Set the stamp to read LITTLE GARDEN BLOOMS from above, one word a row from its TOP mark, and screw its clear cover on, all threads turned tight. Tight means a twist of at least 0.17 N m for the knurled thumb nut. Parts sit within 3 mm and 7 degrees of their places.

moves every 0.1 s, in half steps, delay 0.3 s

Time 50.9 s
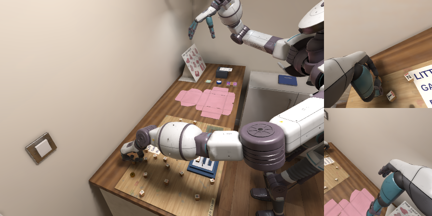C534 R559569555499600500402499518119t521486652i530630654m506630655e646587616 L446692408500600501598500479003t524459633i527426636m509446593e566606347

Lt501494497i501506496m500501496
Lt501493497
L500498500t501492497i502507497m500500496
L500484500m500500496
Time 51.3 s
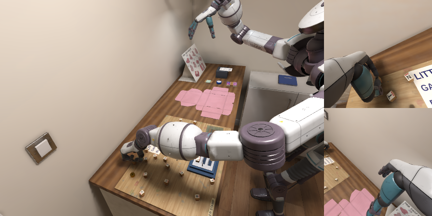C534 R559569555499600500402499518119t521486652i530630654m506630655e646587616 L446692408500600501598500479003t524460633i527428636m509446591e566606347

L503464499i501507497m500500496
L512444498m500500496e508468480
L528434501502502501500e516460466
L561440499m500500496e533462440
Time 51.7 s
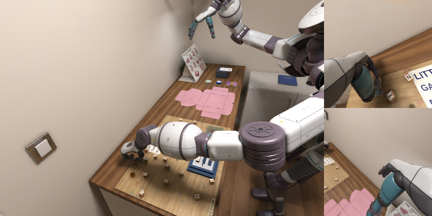C534 R559569555499600500402499518119t521486652i530630654m506630655e646587616 L446690408500600501598500479002t525460633i528427636m509446586e566604346

L596460498499504502500e548472420
L617482498499506502500m500499497e556484415
L624494499501506503500e563492415
L627502500502506501500e565498421
